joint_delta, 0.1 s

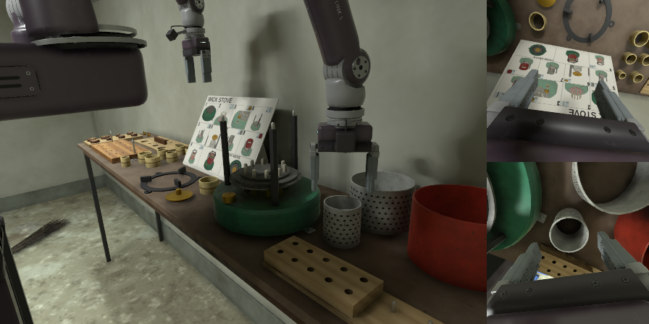R joints 13 42 49 65 0 24 127, 458 -277 124, -1 0 -100, 64 -76 0, 94. L joints 15 41 -10 106 0 43 -15, 477 296 338, 0 0 -100, 0 100 0, 94. Torso joints 878. Base. Camera -36 -625 352, 57 77 -28, 80 -60 -6

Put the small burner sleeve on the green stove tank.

R500511499493500497500500 B500500500
